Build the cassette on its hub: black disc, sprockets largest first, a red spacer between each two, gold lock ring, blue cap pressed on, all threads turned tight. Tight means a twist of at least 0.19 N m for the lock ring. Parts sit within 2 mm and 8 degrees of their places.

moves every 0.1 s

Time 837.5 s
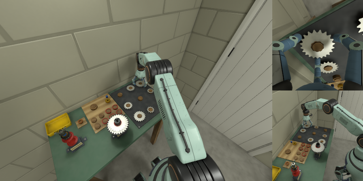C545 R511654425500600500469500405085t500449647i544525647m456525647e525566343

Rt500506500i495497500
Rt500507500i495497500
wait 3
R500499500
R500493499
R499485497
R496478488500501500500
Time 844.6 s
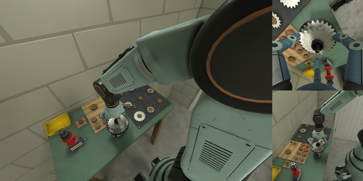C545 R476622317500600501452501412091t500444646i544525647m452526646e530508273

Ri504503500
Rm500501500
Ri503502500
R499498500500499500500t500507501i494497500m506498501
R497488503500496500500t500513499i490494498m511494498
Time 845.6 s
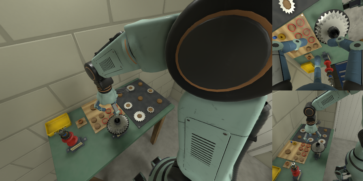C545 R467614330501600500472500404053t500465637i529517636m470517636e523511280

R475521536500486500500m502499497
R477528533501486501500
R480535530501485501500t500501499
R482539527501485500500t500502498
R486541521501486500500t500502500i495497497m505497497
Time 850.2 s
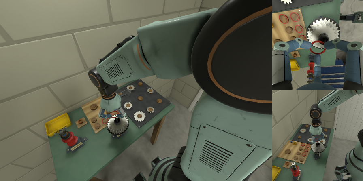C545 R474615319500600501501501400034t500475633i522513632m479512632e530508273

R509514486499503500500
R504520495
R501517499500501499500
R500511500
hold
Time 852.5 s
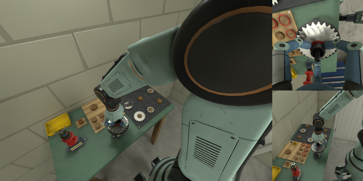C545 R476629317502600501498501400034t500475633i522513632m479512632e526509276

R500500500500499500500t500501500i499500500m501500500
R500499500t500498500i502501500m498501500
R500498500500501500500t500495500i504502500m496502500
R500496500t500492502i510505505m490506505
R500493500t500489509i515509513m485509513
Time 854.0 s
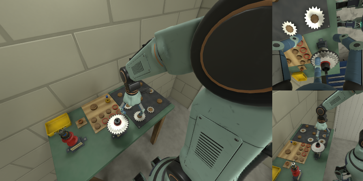C545 R498625335501600500488500401085t500449646i544525646m457525646e532508275

R524541519500503500500
R520541517501504500500
R515538512501503499500
R510532507501502499500
R506525504501502500500
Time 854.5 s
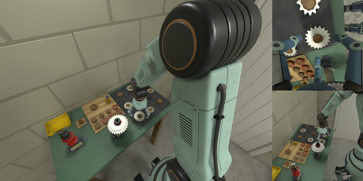C545 R506645341501600500482500402085t500449646i544525646m457525646e526514291

R503518502
R501510500
R500503500500500500500
hold
hold
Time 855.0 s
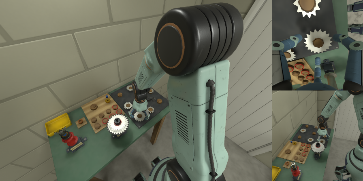C545 R507649342501600500482500402085t500449646i544525646m457525646e524516295

R500504499
R500508499
R500509500
R500509500
R500507500
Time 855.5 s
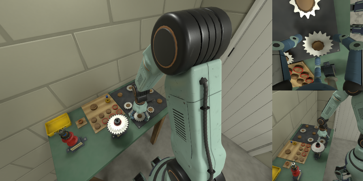C545 R507653342501600500482500402085t500449646i544525646m457525646e523517298

R500505500
hold
hold
hold
Rt500506500i496498500m504497500
hold
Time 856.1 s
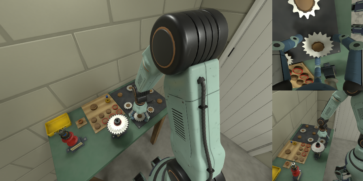C545 R507654342501600500482500402081t500452646i542524646m458524646e523518299

Ri496498500
Ri496498500m503498500
Rt500503500m504498500
Rt500504500i496498500
Rt500505501i495498500m504498500
Rm505498500
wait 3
R500499500
R500493500
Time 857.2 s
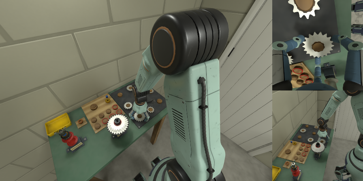C545 R507654342501600500482501402077t500455648i541524647m459524647e523518298

R499486500
R496476497499498501500
R493468494499497501500
R488461491499496502500
R484458487498495502500
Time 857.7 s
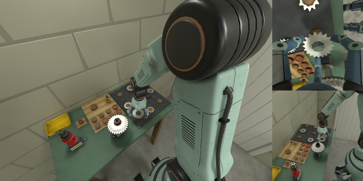C545 R503639339499600500486499401077t500455648i541524647m459524647e527512287

R480457484498495502500
R478460482499495502500
R475461480498494502500
R473463478498495503500
R471468477498495503500
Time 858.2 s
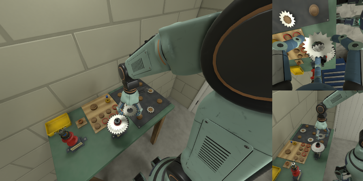C545 R491617329495600497496497400077t500455648i541524647m459524647e534507271

R469473475498495502500
R470491476499496502500
R473508479499497502500
R482520487
R492525494499499501500
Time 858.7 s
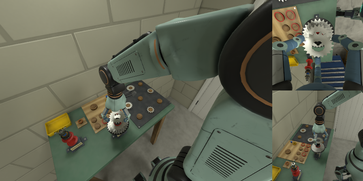C545 R476615318493600495503496400077t500455648i541524647m459524647e534507270

R498521498
R500515500
R501507500
R500502500
hold
R500500500
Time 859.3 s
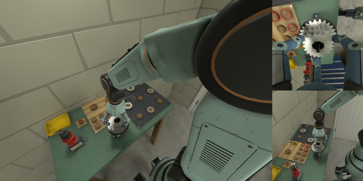C545 R476622317492600495503495400077t500455648i541524647m459524647e531508273

hold
R500501500501500500500
hold
R500501501501500500500
R500501501
R500501500
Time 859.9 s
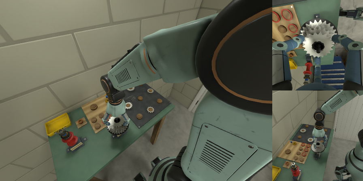C545 R476622317492600496503496400077t500455648i541524647m459524647e531508273

R499500499
R499500499
R499500499
R499501499502500498500
R499501499503500495500
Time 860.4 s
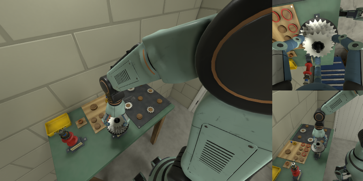C545 R475623317494600497503498400077t500455648i541524647m460524647e531508273

R499501499503500494500
R499501500503500495500
R499501500502500497500
R500500500501500499500
hold
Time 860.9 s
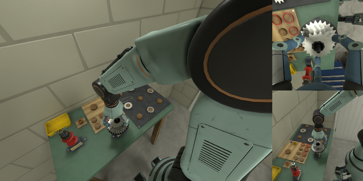C545 R475623317501600502503502400077t500455648i541524647m460524647e529508274

hold
R500502499
R500505499
R500506500
R500506500
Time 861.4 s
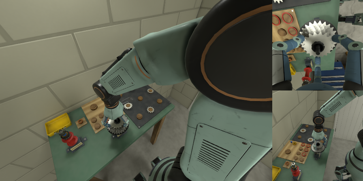C545 R475625317501600502503502400077t500455648i541524647m460524647e529508274

R500505500
R500503500
hold
hold
Rt500492500i504502500m496502500
Ri505503500m495503500
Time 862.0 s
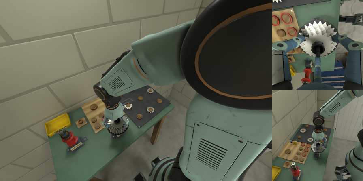C545 R476626317501600502503502400079t500454648i541524647m459524647e528508275

Rt500492500i505503500m495503500
R500501500t500494499
Rt500498499i501500500m499500500
Rt500501499
hold
Rt500502500
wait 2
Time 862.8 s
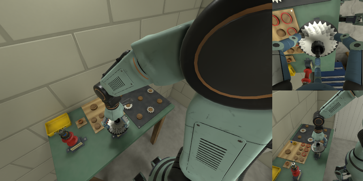C545 R476626317501600502503502400090t500447647i546526647m454527647e528509275

R500494500t500511498i490494497m510494497
R499488500t500512497
R499483504500499500500t500511494i489494494m510494493
R497483510500497500500t500510492i489494488m511494488
R492494525500495500500t500508491i495497494m504497494
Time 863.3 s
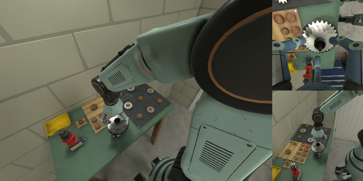C545 R475620319501600502505502400059t500462641i532519640m468519639e530508273

R488508538499494500500t500504495i497498494m504498494
R486519545499493500500i498499497m502499497
R486525546500492500500
R487529545501491500500t500501498i499499498
R487531543501492500500t500502497i501500500
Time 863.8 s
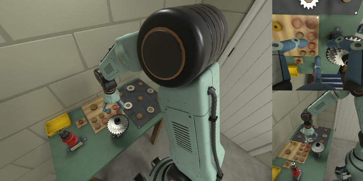C545 R468630342501600500520500402049t500466635i528516633m472516633e515516291

R488532540500492500500t500503500i495497497m505497497
R488534537500492500500t500499501i500500499m500500499
R491532530501493500500t500501500i499500499m501499499
R493529522501495501500t500500498i502501501m498501501
R496523513501496501500m498501501
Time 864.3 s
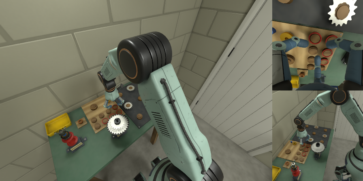C545 R462647360501600500532499405046t500468634i527515632m474515632e504530308

R498518506i501501501
R499510502501499500500
hold
hold
hold
hold
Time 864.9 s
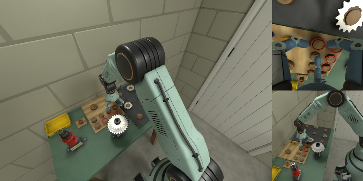C545 R462652362501600501535500406048t500468633i527516633m472516633e502533310

R500504499
R500507499
R500509499
R500509499
R500508500
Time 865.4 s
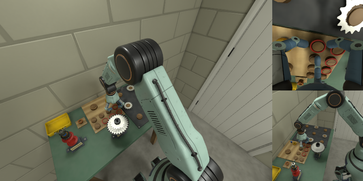C545 R462655362501600501535500406048t500468633i527516633m472516633e501535311

R500505500
hold
hold
hold
Rt500505500i496497500m504498500
hold
